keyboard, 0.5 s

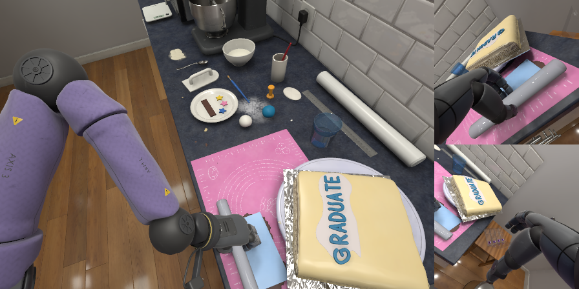R 42 340 -113, 0 100 0, 95 0 32, 83, tips 17 -11 104, 26 92 107, 7 92 107. L -12 533 112, -1 100 -1, -95 -1 -30, 21, tips 17 -21 105, 26 -57 106, 7 -57 106. Camera 566, -9 80 59, 99 11 0

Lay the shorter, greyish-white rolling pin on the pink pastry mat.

L> a18 r37 w50 x15 thumb 0 -2 0 index 0 1 0 middle 0 1 0
